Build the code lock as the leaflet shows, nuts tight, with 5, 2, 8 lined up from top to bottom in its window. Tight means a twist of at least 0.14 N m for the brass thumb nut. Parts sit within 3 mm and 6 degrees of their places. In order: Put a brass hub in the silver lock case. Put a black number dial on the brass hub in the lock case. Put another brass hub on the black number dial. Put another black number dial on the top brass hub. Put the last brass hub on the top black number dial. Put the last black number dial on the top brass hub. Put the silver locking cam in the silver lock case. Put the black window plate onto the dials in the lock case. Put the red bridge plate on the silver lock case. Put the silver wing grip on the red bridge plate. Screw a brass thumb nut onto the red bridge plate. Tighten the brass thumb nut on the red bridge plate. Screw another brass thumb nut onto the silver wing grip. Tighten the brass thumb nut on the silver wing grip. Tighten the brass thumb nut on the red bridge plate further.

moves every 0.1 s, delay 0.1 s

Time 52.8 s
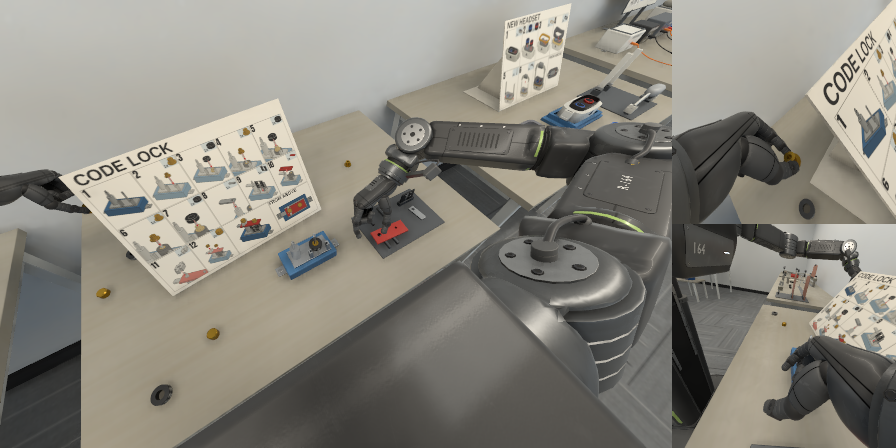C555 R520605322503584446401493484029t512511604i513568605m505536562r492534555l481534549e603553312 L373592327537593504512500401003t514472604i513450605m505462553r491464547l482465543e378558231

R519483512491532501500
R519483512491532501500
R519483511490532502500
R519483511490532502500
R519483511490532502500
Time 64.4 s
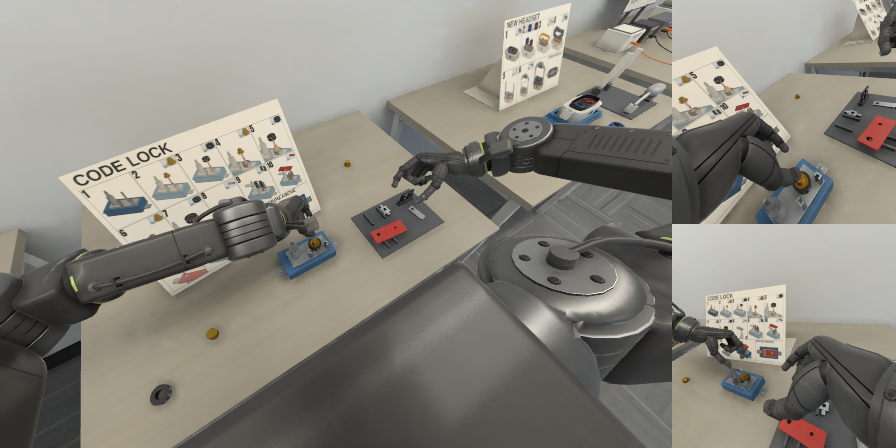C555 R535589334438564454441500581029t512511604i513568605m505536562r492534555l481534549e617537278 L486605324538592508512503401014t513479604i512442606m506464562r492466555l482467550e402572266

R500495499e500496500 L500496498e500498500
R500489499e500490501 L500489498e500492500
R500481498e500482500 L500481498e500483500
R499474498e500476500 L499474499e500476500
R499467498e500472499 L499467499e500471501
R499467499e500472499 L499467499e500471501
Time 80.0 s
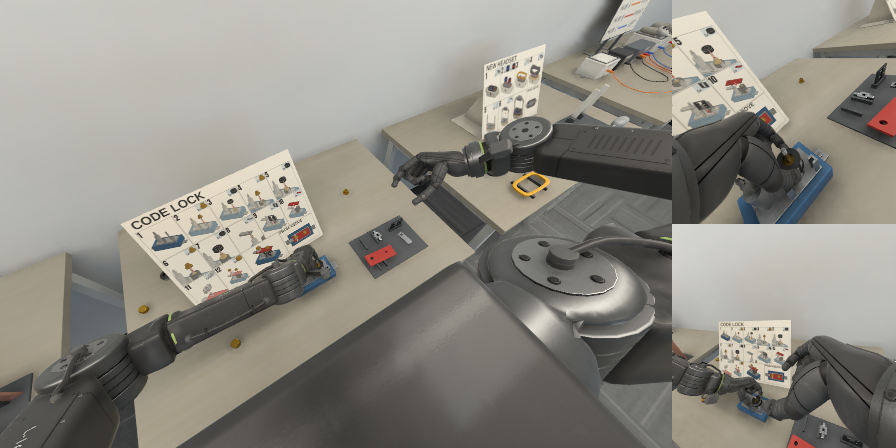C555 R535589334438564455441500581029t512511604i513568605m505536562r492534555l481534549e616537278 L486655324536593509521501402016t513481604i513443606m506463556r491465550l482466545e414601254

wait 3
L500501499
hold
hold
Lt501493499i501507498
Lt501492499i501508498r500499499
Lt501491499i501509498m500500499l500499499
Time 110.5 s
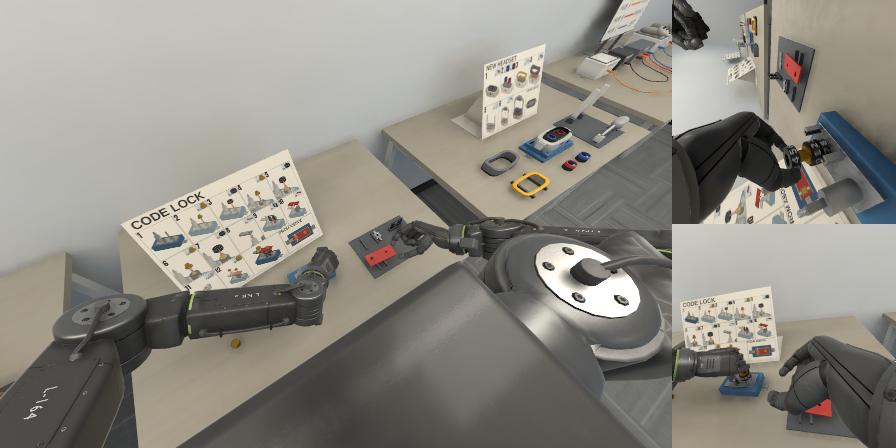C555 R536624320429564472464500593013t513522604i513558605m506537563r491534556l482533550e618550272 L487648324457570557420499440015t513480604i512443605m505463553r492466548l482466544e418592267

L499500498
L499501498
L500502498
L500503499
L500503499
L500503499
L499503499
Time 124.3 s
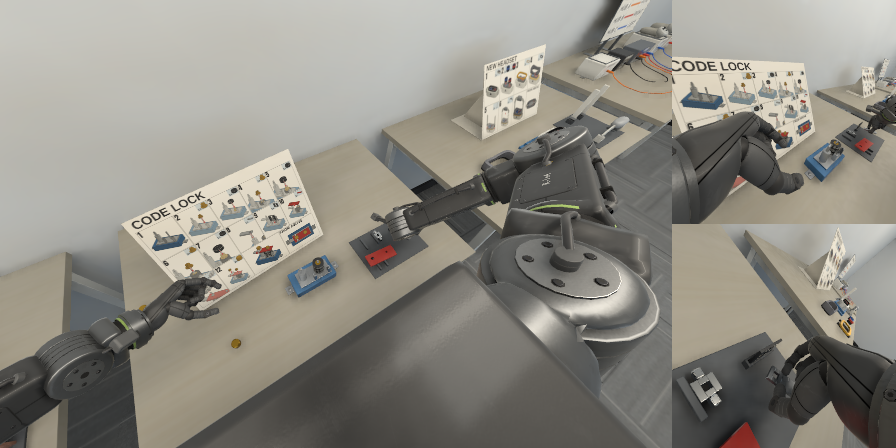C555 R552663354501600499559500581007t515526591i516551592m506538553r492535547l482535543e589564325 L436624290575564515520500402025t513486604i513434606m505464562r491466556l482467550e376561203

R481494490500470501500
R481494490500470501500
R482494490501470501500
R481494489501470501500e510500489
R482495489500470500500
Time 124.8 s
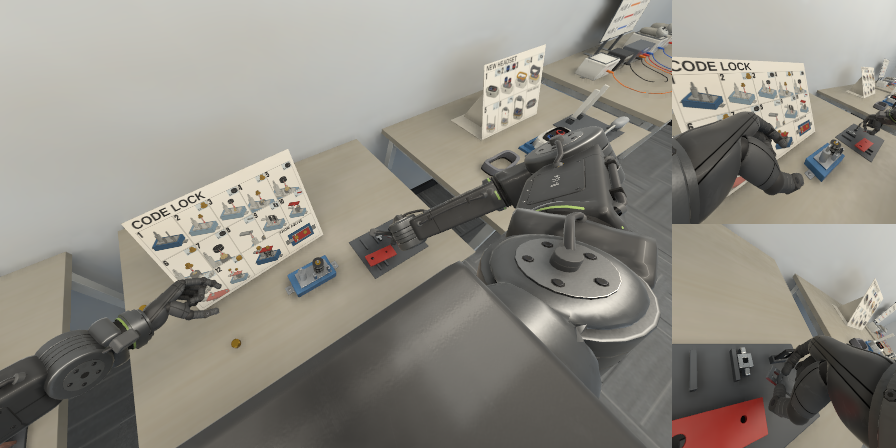C555 R544661350500600500521500598007t515526591i516551592m506538553r492535547l482535543e593563322 L436624290575564515520500402025t513486604i513434606m505464562r491466556l482467550e376561203

R482494490500470500500
R481494490500470500500
R481494490500470501500
R481494490500470501500
R481494490500471501500
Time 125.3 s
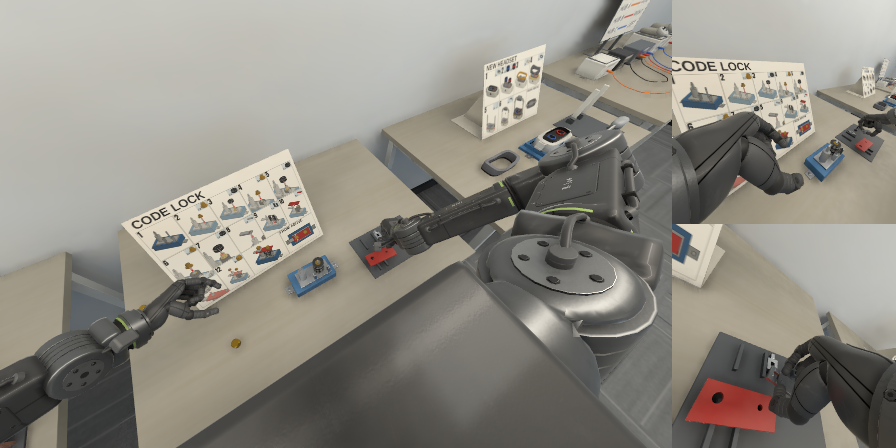C555 R537659346501600500479500598007t515526591i516551592m506538553r492535547l482535543e596562319 L436623290575564515520500402025t513486604i513434606m505464562r491466556l482467550e376561203

R482494490500471501500
R481494490500470501500
R481494490500470501500
R481494490500470501500
R482494490500471500500
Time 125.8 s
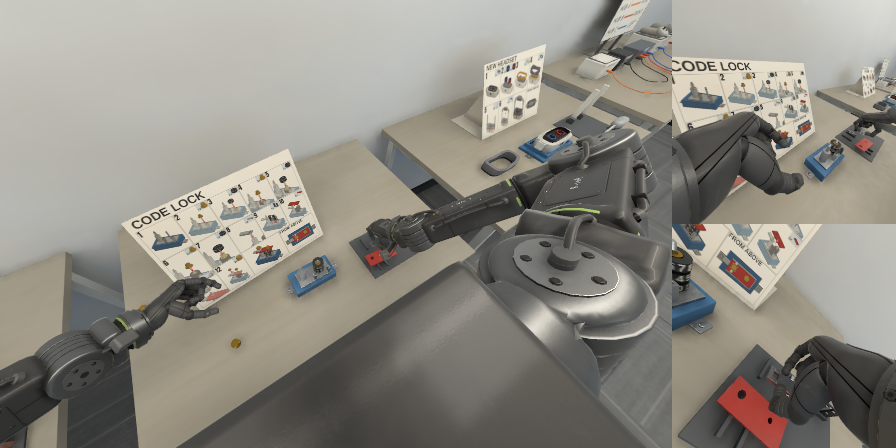C555 R529656342500600500441500581007t515526591i516551592m506538553r492535547l482535543e597561318 L436623290575564515520500402025t513486604i513434606m505464562r491466556l482467550e376561203

R482494490500470500500
R482494490500470500500
R481494491500470501500t503517491i503483489r499501500
R481494491500471501500e491497509
R480494490500471501500e489497511
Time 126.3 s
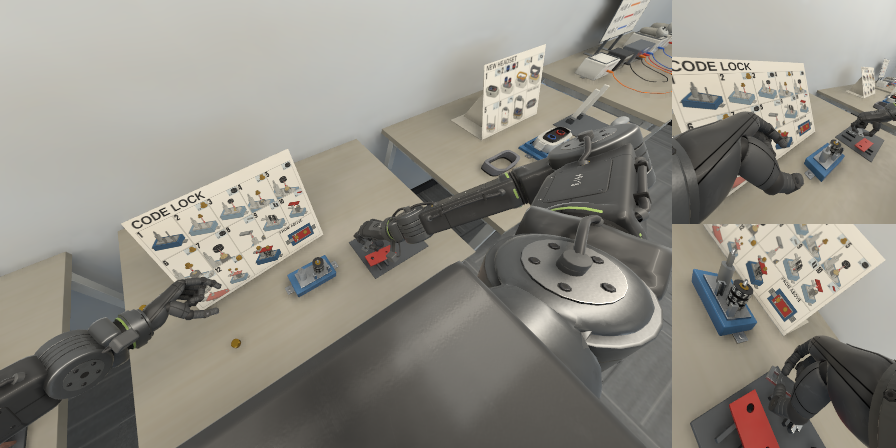C555 R521654339500600500413500549007t515525591i515551592m506538553r492536547l482535543e595559321 L436623290575564515520500402025t513486604i513434606m505464562r491466556l482467550e376561203

R481494490500470500500e485495516
R480494489500470501500e477488521 Le499499501
R481494490500470501500e468481527 Le499499501
R483495492500473500500e468480527
R486495494500476500500e470483522
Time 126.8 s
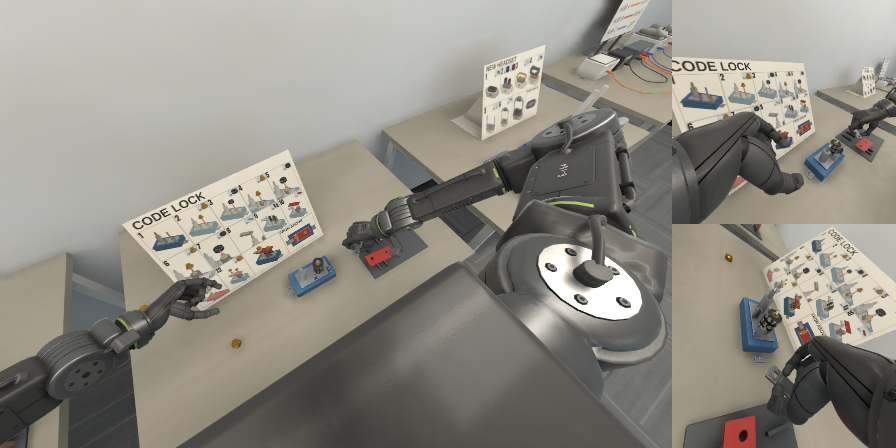C555 R513653335499600500400499510007t516525591i515551591m506538553r491536547l482535543e587556328 L436624290575564515519500402025t513486604i513434606m505464562r491466556l482467550e376562203

R487496494500478499500
R485495492500476500500
R482494489500473500500t500518489
R481493488499471501500e495522501 Le501500501
R480493488499470501500e490520503
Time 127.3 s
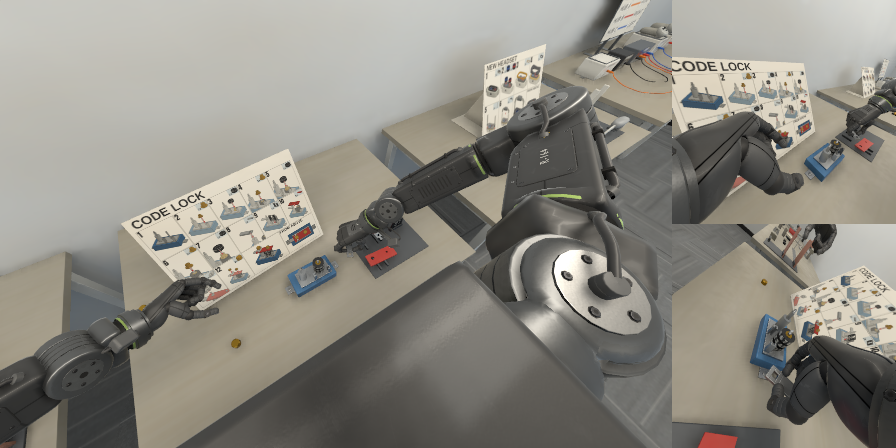C555 R507651332501600500403501476007t516525591i515551591m506538553r491536547l482535543e581556332 L436623290575564515519500402025t513486604i513434606m505464562r491466556l482467550e377561202

R481494489499470501500
R481494490500470501500
R481494490500470500500
R481494490500470500500
R481494490500470500500
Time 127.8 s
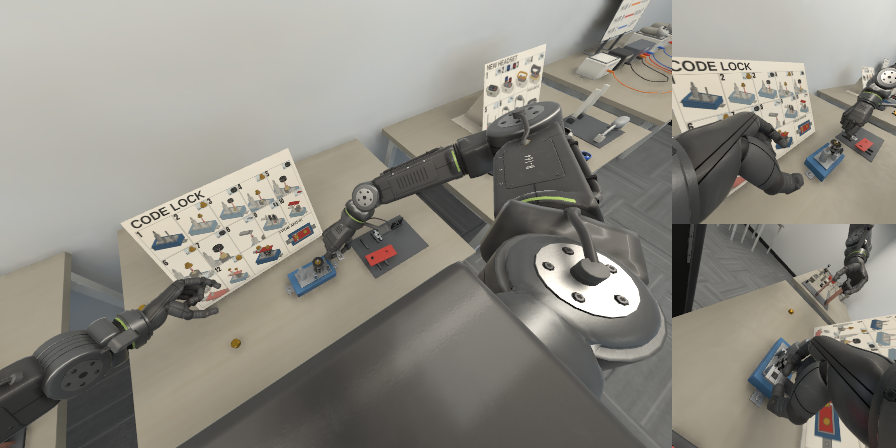C555 R499648328500600500422500438007t516525591i515551591m506538553r491536547l482535543e573561335 L436623290575564515520500402025t513486604i513434606m505464562r491466556l482467550e377561202

R481494490500470500500
R481494490500470500500e465502511
R481494490500470500500e461500511
R481494489500471500500
R481494490500471500500
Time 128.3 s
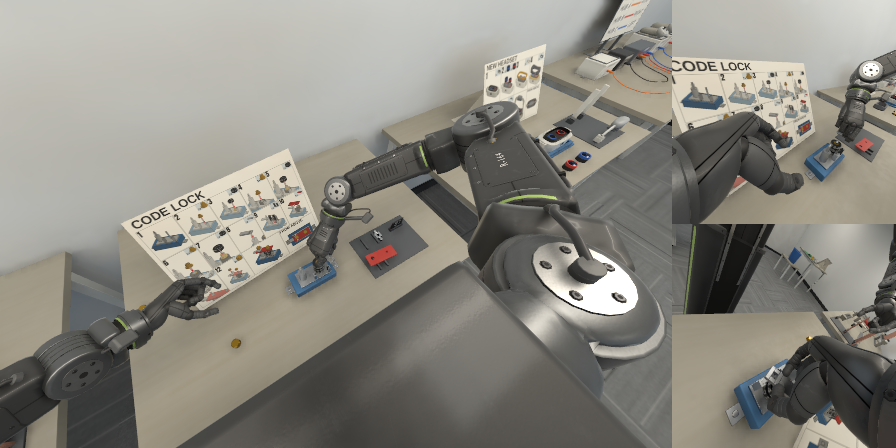C555 R491647324500600500454500411007t516525591i515551591m506538553r491536547l482535543e559562340 L436624290575564515520500402025t513486604i513434606m505464562r491466556l482467550e377561203

R481494490500471500500
R481494490500470500500
R482494490500470500500
R482494490500470500500e455497502
R481494490500471500500e455496500
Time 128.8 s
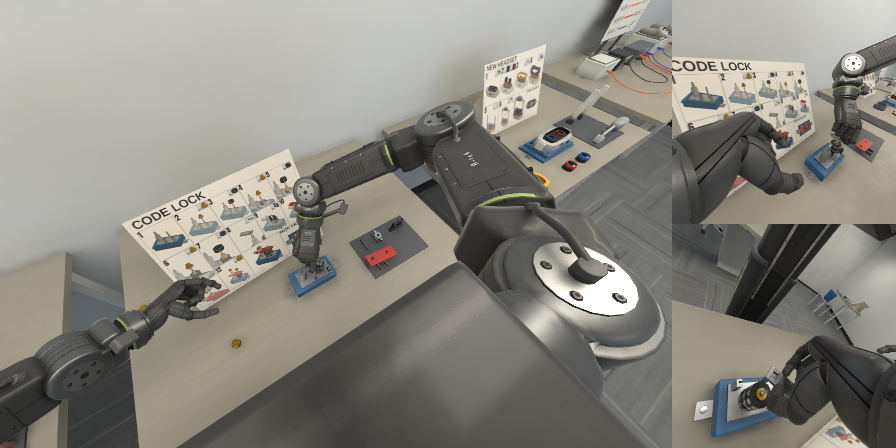C555 R484645321500600500494500400007t516525591i515551591m506538553r491536547l482535543e544564342 L436624290575564515520500402025t513486604i513434606m505464562r491466556l482467550e377561202

R481494490500471500500e454496498
R482494489500470500500e454496496
R483495490500471500500e455490495
R485497491501474500500e457492493
R488501493501480500500e463492493
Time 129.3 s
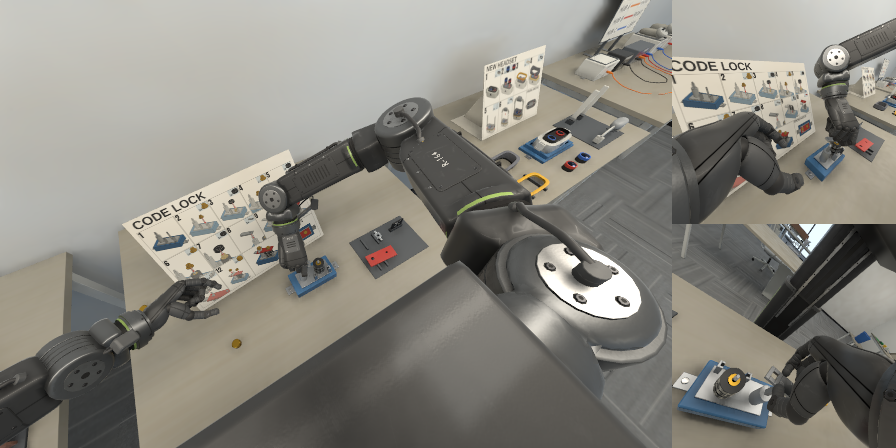C555 R476643317500600499535499406007t516525591i515551591m506538553r491536547l482535543e526561340 L436624290575564515520500402025t513486604i513434606m505464562r491466556l482467550e377562202

R492506495501487500500e472496493
R497510497500493500500e482500495
R500509499e490502497
R501505500t499518489
hold
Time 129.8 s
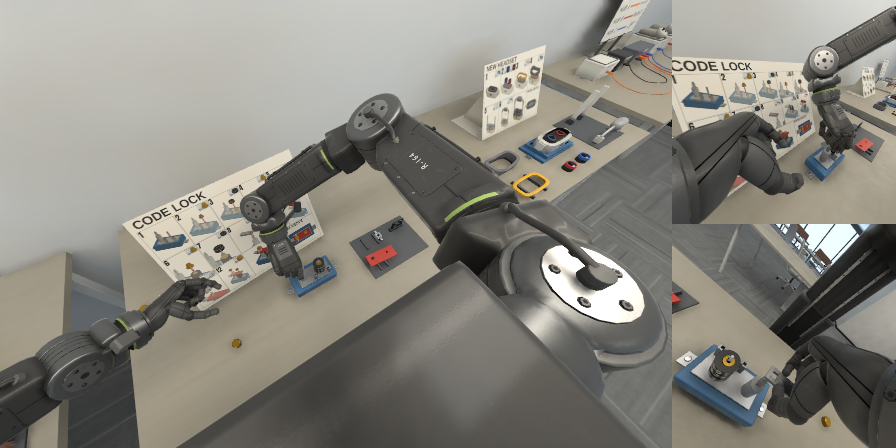C555 R473645315501600500549499413007t516525591i515551591m506538553r491536547l482535543e519560338 L436624290575564515519500402025t513486604i513434606m505464562r491466556l482467550e377562202

hold
hold
hold
hold
R502499500
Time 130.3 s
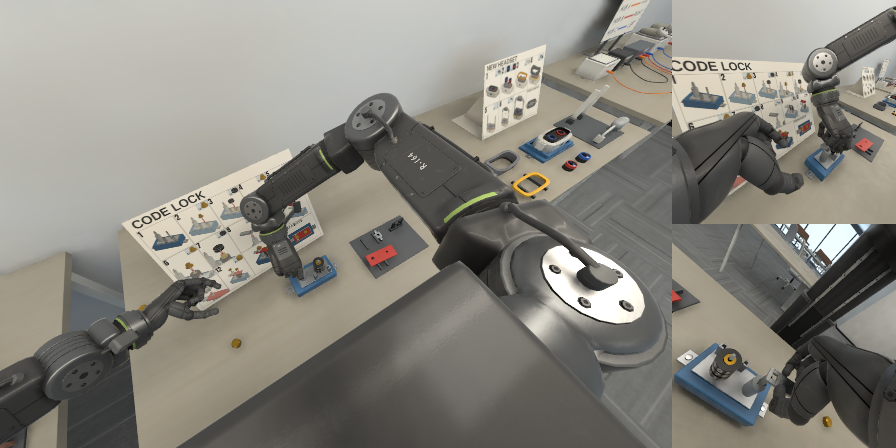C555 R473645315501600500549499413007t514525591i515551592m506538553r491536547l482535543e519559338 L436623290575564515520500402025t513486604i513434606m505464562r491466556l482467550e377561202

hold
hold
R502500500
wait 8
R501500499503500498500
R502500498506500496500
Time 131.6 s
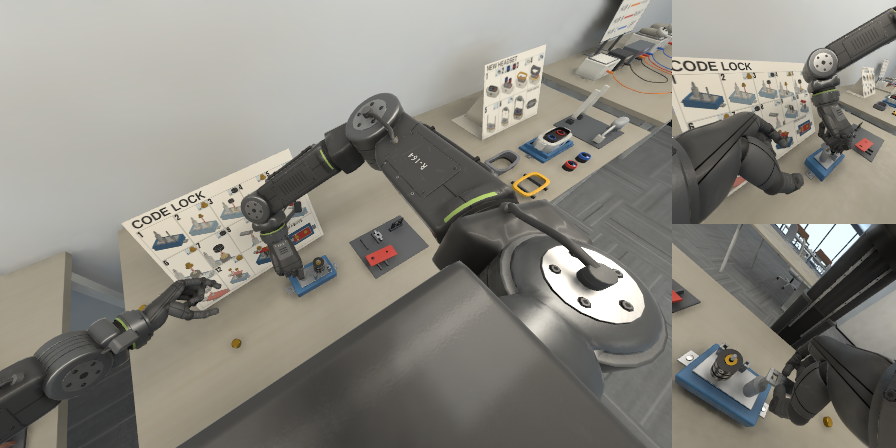C555 R474645316501600500549499413007t514525591i515551592m506538553r491536547l482535543e519559338 L436623290575564515520500402025t513486604i513434606m505464562r491466556l482467550e377561202

R502500498508500495500
R502501498508500495500
R501504498506499496500
R501507499
R501507499
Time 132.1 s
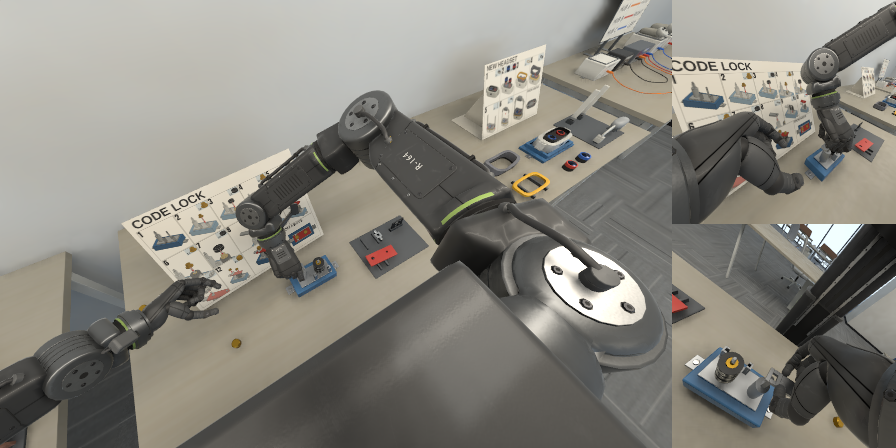C555 R474646315507599509550504413007t514525591i515551592m506538553r491536547l482535543e515558337 L436623290575564515520500402025t513486604i513434606m505464562r491466556l482467550e377561202

R502506500
R502505500
R502504500
hold
R501501499
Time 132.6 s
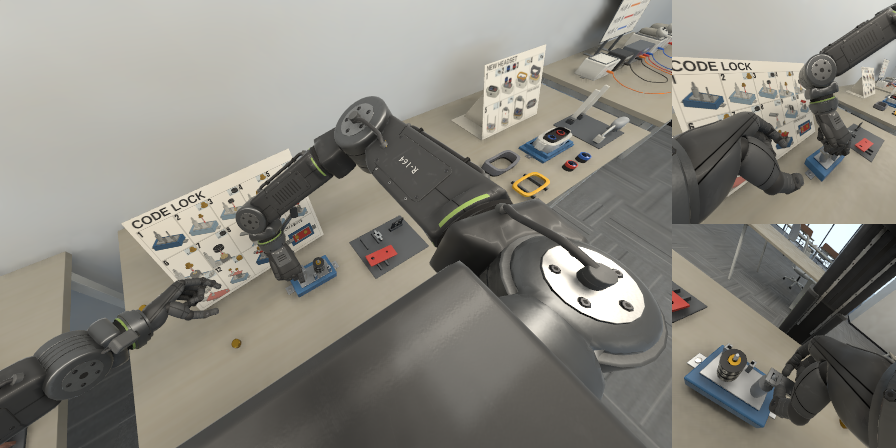C555 R474649315508599510550505414007t514525591i515551592m506538553r491536547l482535543e514560337 L436623290575564515520500402025t513486604i513434606m505464562r491466556l482467550e377561202

hold
hold
hold
R501506500501501500500
R501511499502501499500
R501513499
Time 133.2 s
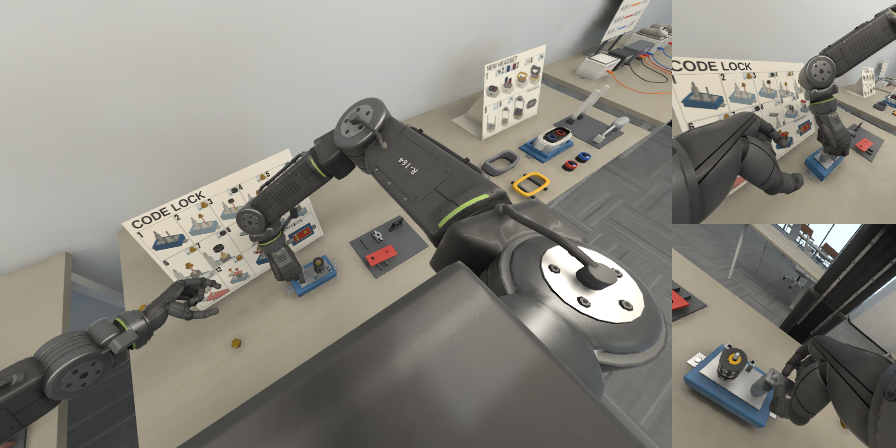C555 R474650315508599510550505413007t514525591i515551592m506538553r491536547l482535543e514561336 L436623290575564515520500402025t513486604i513434606m505464562r491466556l482467550e377561202

R501510499501500499500e493505496
R501506500
hold
hold
hold
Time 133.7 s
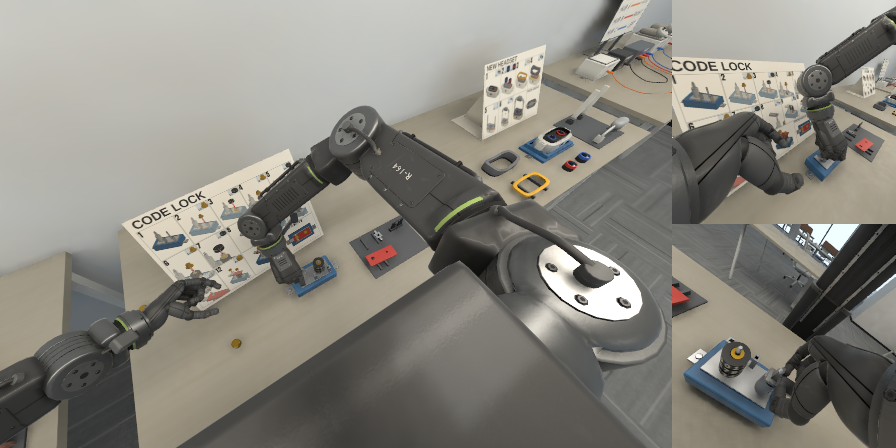C555 R474654315509599511550505413007t514525591i515551592m506538553r491536547l482535543e512563335 L436624290575564515520500402025t513486604i513434606m505464562r491466556l482467550e377561202

hold
Rt501510495i502491495
Rt500499500i500499500
Ri500501500
Rt500498500i500502500
Rt500497500i500503500
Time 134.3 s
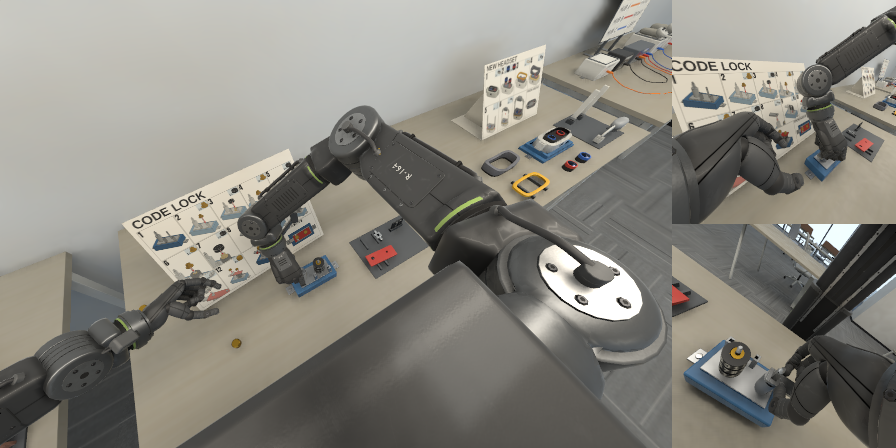C555 R474654316509599511550505413008t514524591i515552592m506538553r491536547l482535543e512563335 L436624290575564515520500402025t513486604i513434606m505464562r491466556l482467550e377561203

Rt500496500i500503500
Rt500496500i499506500m500499504r500500501l500499503
Rt500498500m500498506r500498505
Ri499503500m500498506r500499504l500498505
Rm500500505
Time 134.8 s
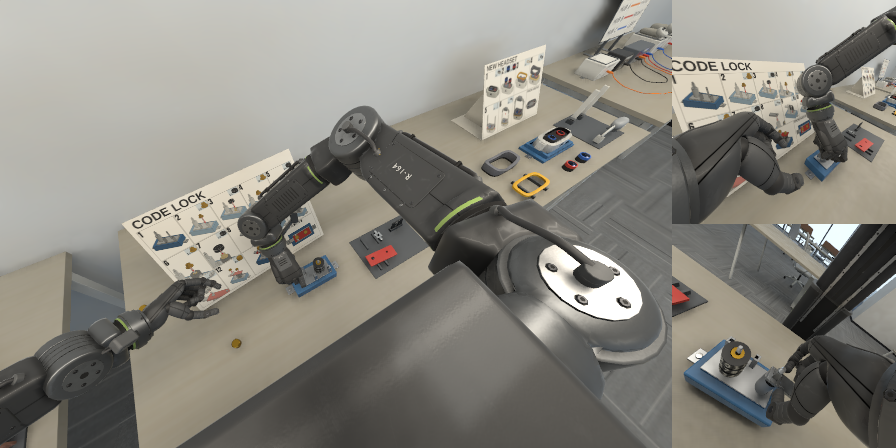C555 R474654315509599511550505413015t514520591i514558592m506536558r491534551l481534546e512563335 L436624290575564515520500402025t513486604i513434606m505464562r491466556l482467550e377561202

Rt500501500m500501504r500500502l500500502
Rl501500501
Rr500500502l501500501
Rl501500501
Rr500500502l500500501
Rl500500501
R501498499
R501492499
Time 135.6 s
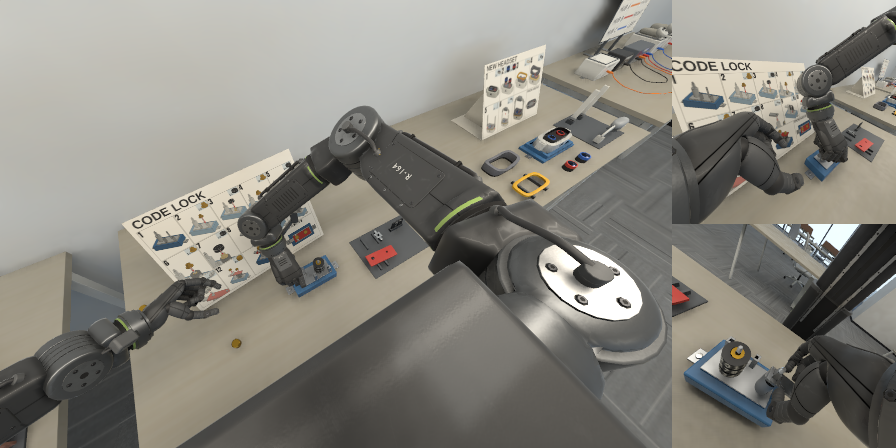C555 R474654315509599511550505413014t514521591i514558592m506537562r491534554l482533549e512563335 L436624290575564515520500402025t513486604i513434606m505464562r491466556l482467550e377561202

R501484499r500499501
R501473500
R502466500
R502468500e505478505
R502474500
